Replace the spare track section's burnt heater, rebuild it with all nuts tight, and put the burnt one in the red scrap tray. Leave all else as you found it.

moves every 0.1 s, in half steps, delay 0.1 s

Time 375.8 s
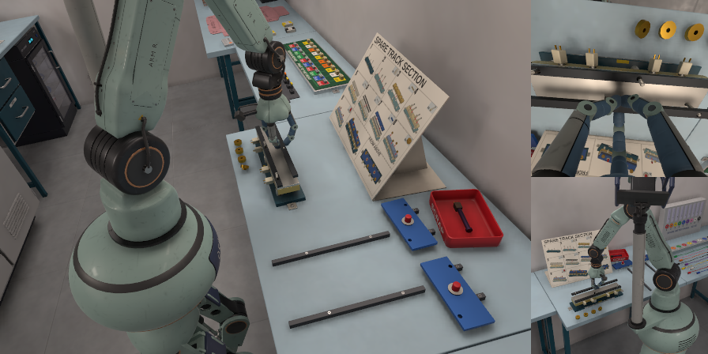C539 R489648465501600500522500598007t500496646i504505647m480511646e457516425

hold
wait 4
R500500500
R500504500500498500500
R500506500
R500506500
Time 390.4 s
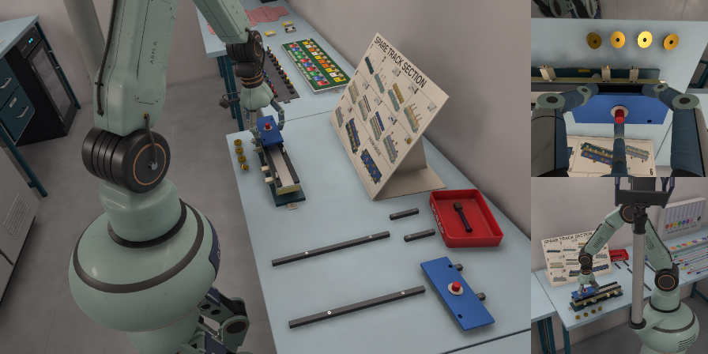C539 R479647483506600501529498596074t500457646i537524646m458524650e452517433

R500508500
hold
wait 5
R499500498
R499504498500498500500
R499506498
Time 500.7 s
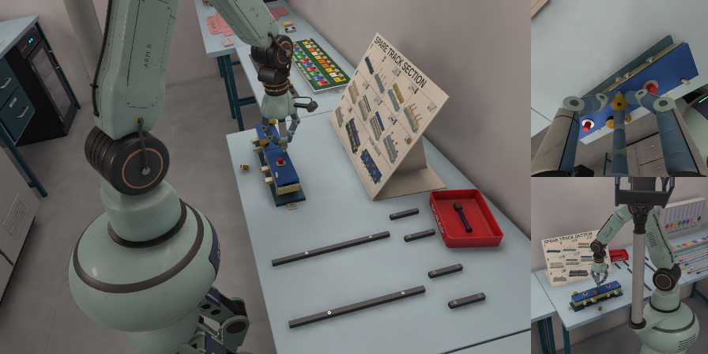C539 R493643460500600500420500440019t500483646i515509645m484509647e456513420

hold
hold
R500502500
R502506499
R502510499
R500510500
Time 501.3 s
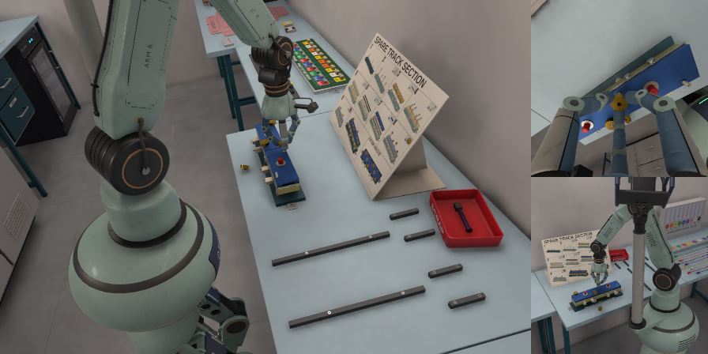C539 R493644460500600500420500440019t500483646i515509645m484509647e457514420

R500510500
R500510500
R500512500
R500510500
R500506500
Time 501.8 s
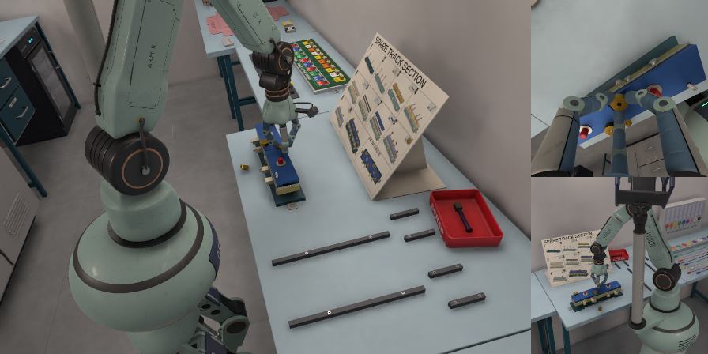C539 R493647460500600500420500440019t500483646i515509645m484509647e459515422

R500502500
Rt499512495i486493493m519490489
Rt499514494i485492492m521489488
R500502500500504500500t499515493i483491490m523488486
R500502500500514500500t499515492m522487486
R500502500500530500500t499515493
R500502500500566500500t499514493i482492490
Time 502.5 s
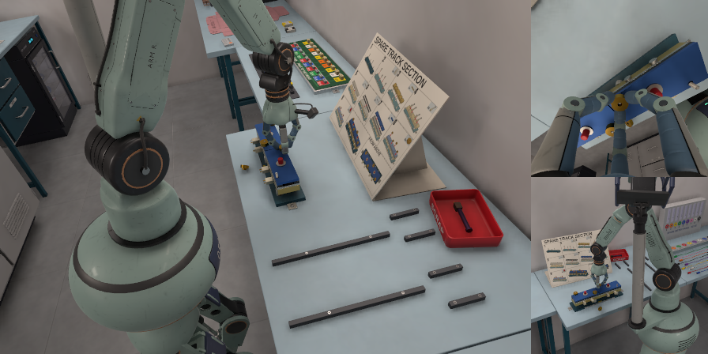C539 R493647460500600500416500446019t500484646i515508645m485510646e459515422

R500502500500600500500
R500502500500616500500
R500502500500618500500
R500502500498618501500
R500500500498618501500
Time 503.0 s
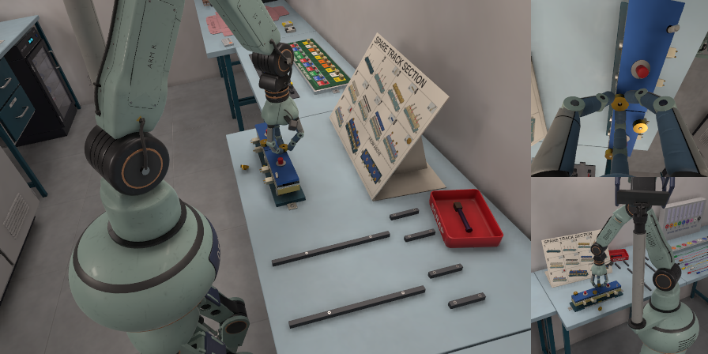C539 R493647460500600500407500538019t500484646i516508645m485510646e459515422

R500500500500618500500
R501502502500616500500t499514493i481493490m520485487
R503502501500618500500
R503500501500614500500
R503500501500616500500
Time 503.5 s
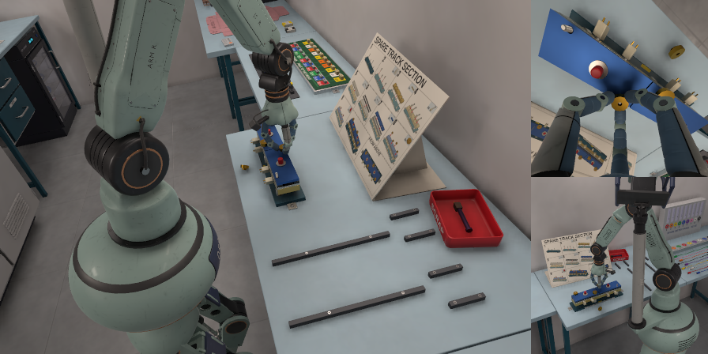C539 R493647460500600500492500600019t500484646i516508645m485510646e459515422

R503502501500618500500
R503500501500616500500
R503500501500614500500t499515493i480494490
R502502499500614500500
R504500498500616500500
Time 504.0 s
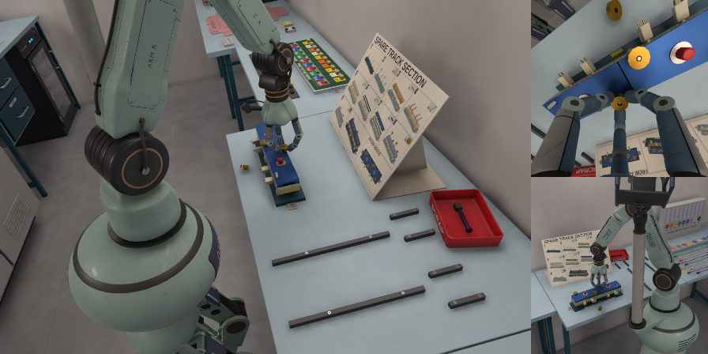C539 R493647460500600500586500551019t500483646i516508645m485509646e459515422

R504500498500616500500
R502500499500618500500
R502500499500616500500
R502500499500616500500
R502500499499616498500
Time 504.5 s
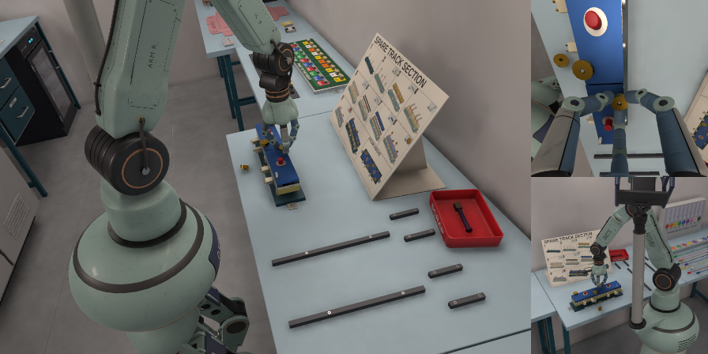C539 R493647460499600500584501446019t500483646i515508645m485509646e459515422

R501500497499616498500
R501500497500616500500
R501500497500616500500
R502500499500616500500
R500500500500608500500t499516492i482495491
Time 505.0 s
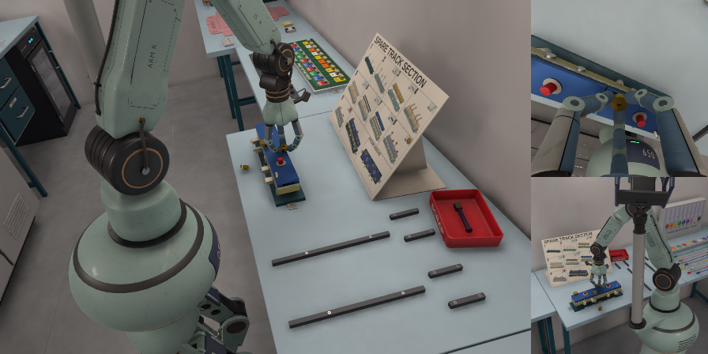C539 R493647460500600500490500400019t500483646i515508645m484508647e459515422

R500500500500566500500
hold
R500500500497504499500
hold
R500500500500500500500
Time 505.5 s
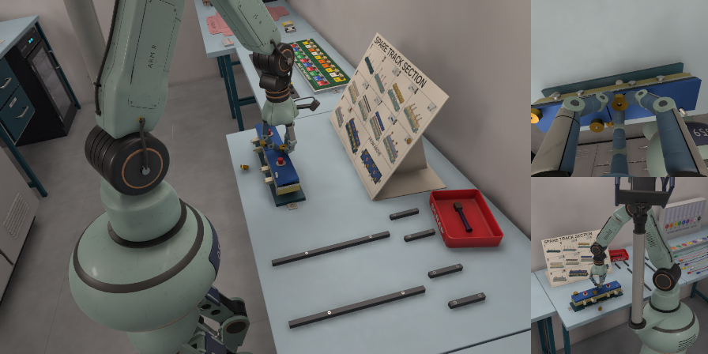C539 R493647460500600500451500413019t500483646i515509645m484509647e459515422

Rt499515493i482493491
hold
R499500498500498500500t499511495i486495494m517490491
R499500498500486500500t500504498i495498498m506496497
R500500500500468500500t500499500i501501500m499501500
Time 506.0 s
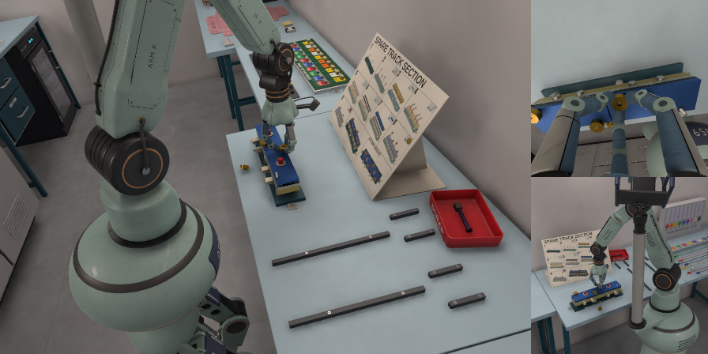C539 R493647460500600500453500412019t500483646i515509646m484509647e459515422

R500502500500434500500t500497500i503502500m498502500
R500502500500400500500t500496500i504502500m497502500
R500500500500388500500
R500500500500384500500i501500500
R500500500500384500500t500499500i501500500m499501500
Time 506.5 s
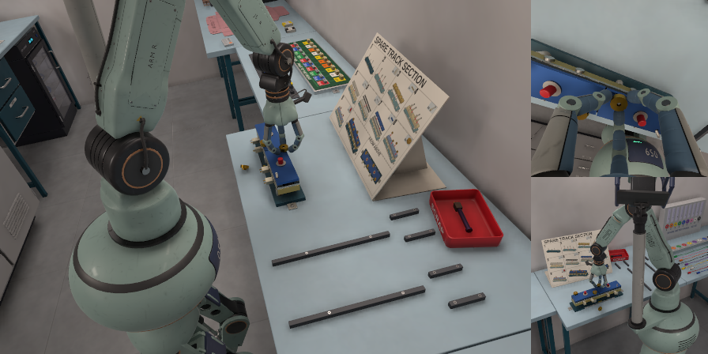C539 R493647460500600500531500405028t500478646i518511646m480511647e459515422

R500500500500386500500t500499500
R500500500500384500500i501500500
R500500500501382502500
R500500500501386502500
R500500500500384500500i501500500
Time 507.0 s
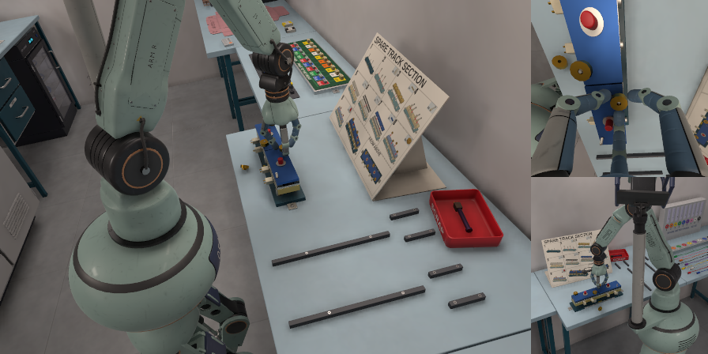C539 R493647460500600500599500484030t500477646i519511646m479511647e459515422

R500500500500384500500
R500500500500384500500
R500500500500382500500
R500500500500384500500
R500500500500382500500
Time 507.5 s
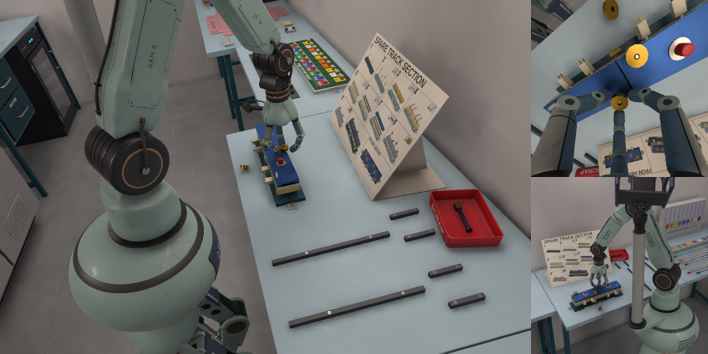C539 R493647460500600500558500581030t500477646i520511646m479511647e459515422

R500500500500384500500
R500500500500384500500
R500500500500386500500
R500500500500386500500
R500500500500382500500
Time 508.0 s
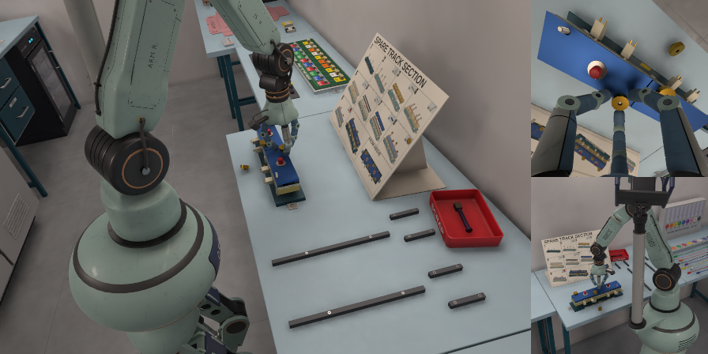C539 R493647460500600500454500589030t500477646i520511646m479511647e459515422

R500500500500382500500
R500500500500384500500
R500500500500384500500
R500500500500384500500
R500500500500382500500
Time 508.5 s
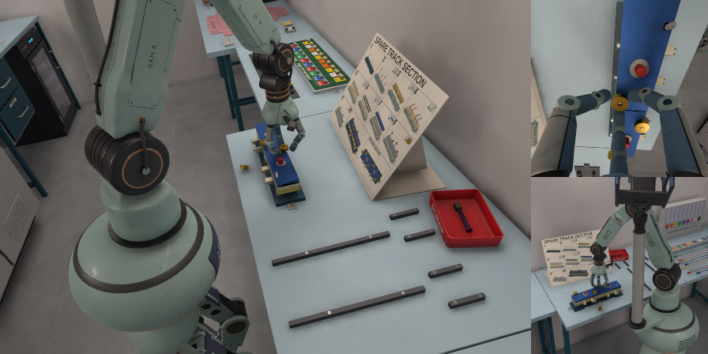C539 R493647460500600500400500499030t500477646i520511646m479511647e459515422

R500500500500392500500
R500500500500432500500
hold
hold
R500500500500500500500
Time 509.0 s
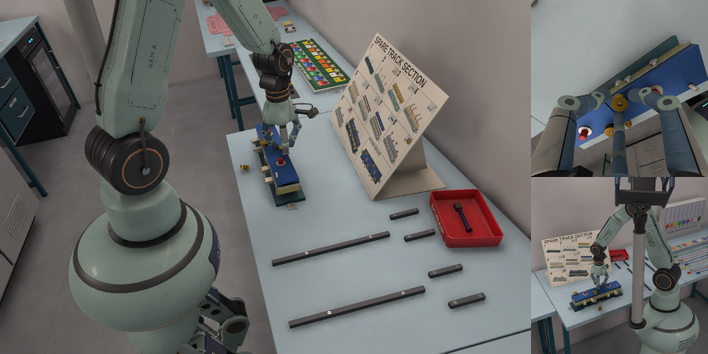C539 R493647460500600500420500440030t500477646i520511646m479511647e459515422

hold
Rt500505500i497498500m506497499
hold
R500500500500502500500t500505500i497498501
R500500500500506500500t500501500i496498501m500501500
R500500500500512500500i496498500
R500500500500528500500i497499500
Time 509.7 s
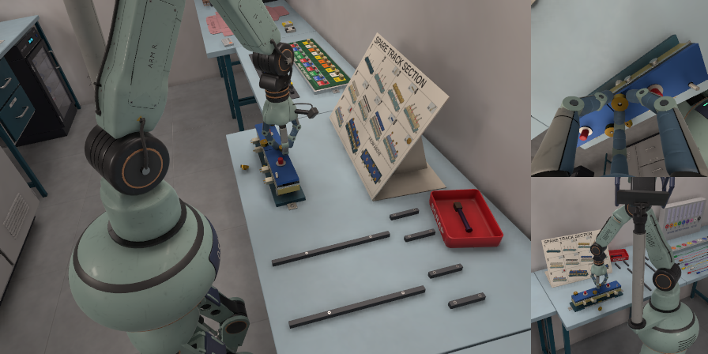C539 R493647460500600500418500442023t500481647i517509647m482510647e459515422

R500500500500548500500t500507497i493496496m509494496
R500500500500578500500t500511495i488494493m513492493
R500500500500602500500t500509496i489495494m511493495
R500500500500612500500t500509496i487495493m512492494
R500498500500614500500t500510495i484495492m514490492
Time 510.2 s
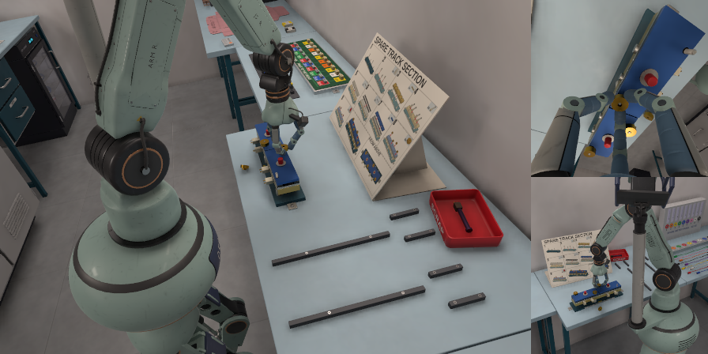C539 R493647460500600500400500506019t500483646i516507646m484510646e459515422

R500498500500614500500t500512495i482494491m515489492
R501498502500614500500t500513494i480493490m517488490
R501498502500614500500t500515493i479492488m519486488
R501498502500612500500i478492488
R501498502500614500500
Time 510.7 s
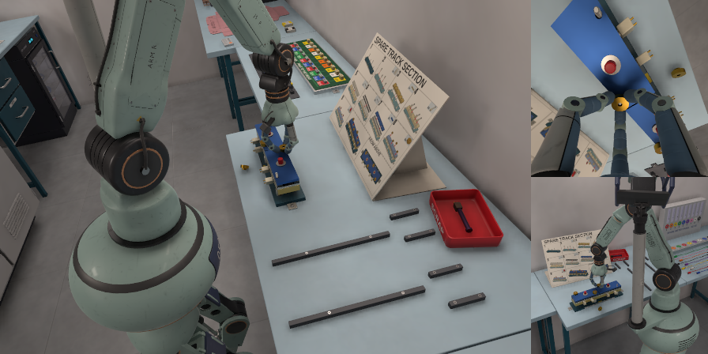C539 R493647460500600500459500591018t500484646i516507646m485510646e459515422

R503498501500612500500
R503498501500614500500
R503498501500614500500
R503498501500614500500
R504498500500614500500i477494488m518486489
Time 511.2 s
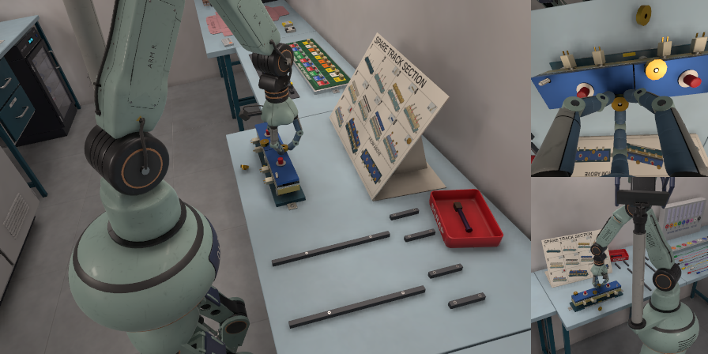C539 R493647460500600500561500579018t500484646i516506646m485510646e459515422

R504498500500612500500
R504498500500614500500
R504498498500612500500
R504498498500614500500
R503498497499614498500
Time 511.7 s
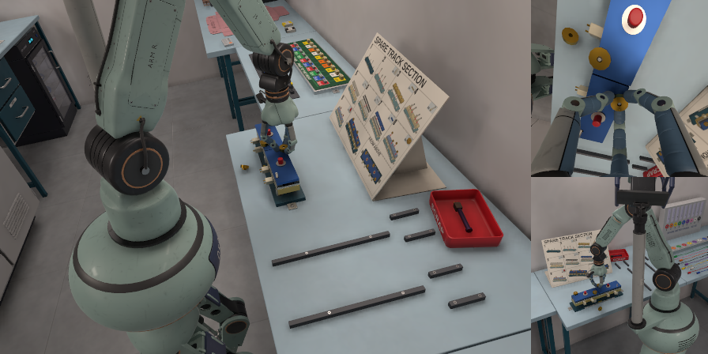C539 R493647460500600500599500485018t500483646i515507646m484509646e459515422

R503498497499614498500
R501498497500616500500
R501498497500614500500
R501498497500614500500
R499498498500614500500
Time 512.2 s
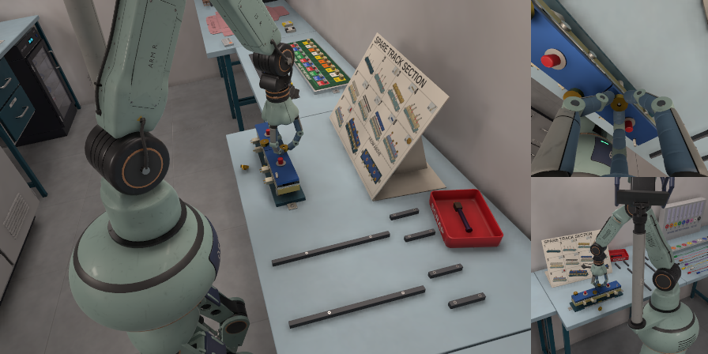C539 R493647460500600500532500405018t500483646i514507646m483509647e459515422

R499498498500612500500
R499498498500606500500
R499498498500566500500i480494488m520488487
R499498498498524501500
Rt500513494i482496491m518489490
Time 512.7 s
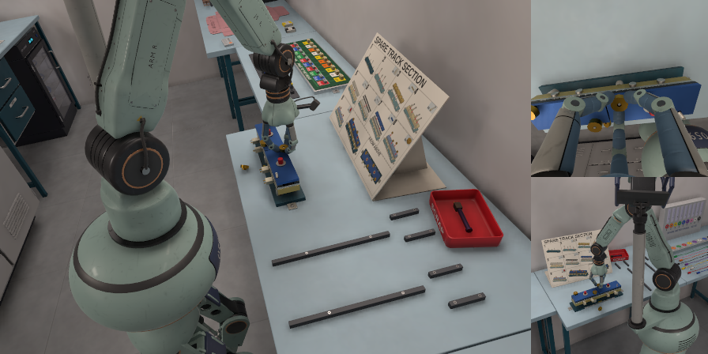C539 R493647460500600501453500412018t500483646i514507646m483509647e459515422

Rt500514492i481495489m520488488
R498498501500496500500t500512494i485495492m516490491
R498498501500486500500t500504499i495498498m506497498
R499498498500468500500t500499500i501500500m499500500
R499498498500434500500t500497500i502501500m497502500
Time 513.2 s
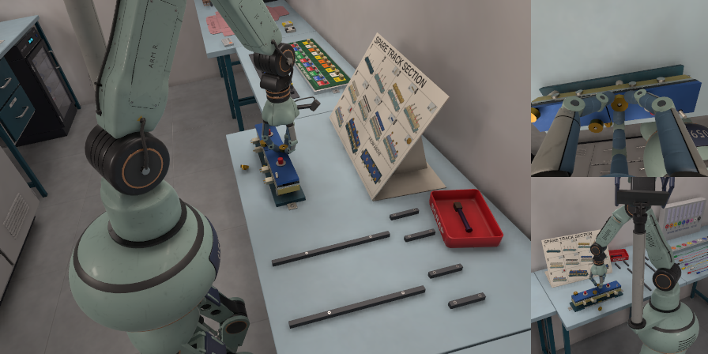C539 R493647460500600500459500409020t500483647i515508646m483509647e459515422

R497498499500402500500t500496500i504502500m496503500
R498500501502388499500
R500500500502382499500m499501500
R500500500500384500500t500499500i502501500
R500500500500386500500t500499500i501501500
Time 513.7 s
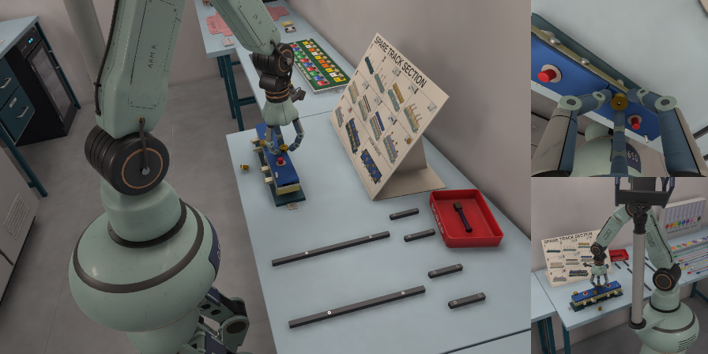C539 R493647460500600500551500414029t500478647i519510647m479512647e459515422

R500500500500384500500t500499500i501501500
R500500500500386500500i501501500
R500500500500384500500t500499500
R500500500500386500500
R500500500500386500500
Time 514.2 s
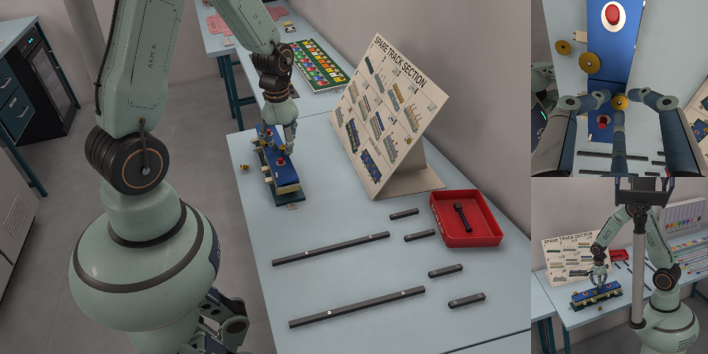C539 R493647460500600500600500506031t500477647i520511647m479512647e459515422

R500500500500384500500
R500500500500384500500
R500500500500382500500
R500500500500384500500
R500500500500384500500
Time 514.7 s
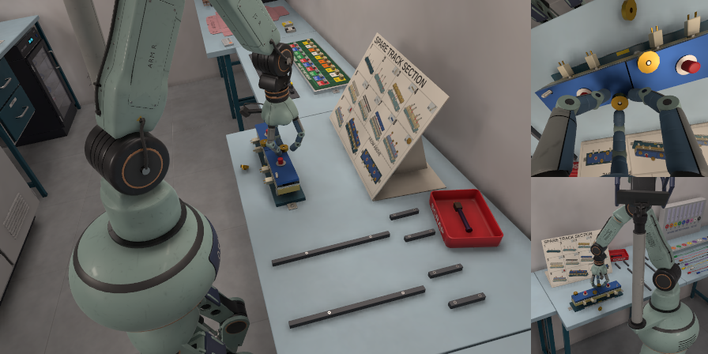C539 R493647460500600500540500592031t500477647i520511647m479512647e459515422

R500500500500384500500
R500500500500386500500
R498500501500382500500
R498500501500382500500
R500500500500386500500
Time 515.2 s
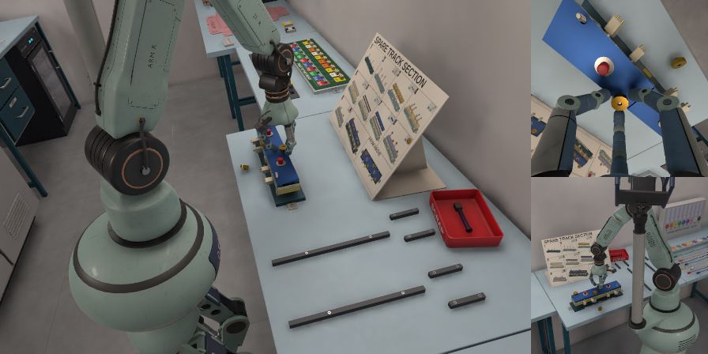C539 R493647460500600500435500576031t500476647i520511647m479512647e459515422

R500500500500384500500
R500500500500382500500
R500500500500384500500
R500500500500386500500
R500500500500394500500
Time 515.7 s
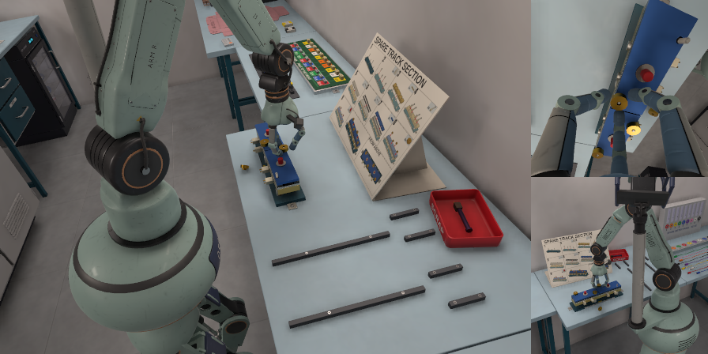C539 R493647460500600500402500478031t500476647i520511647m479512647e459515422

R500500500500432500500
R500500500502476499500
R500500500502496499500
R500500500500500500500
Rt500506500i496498500m505497500
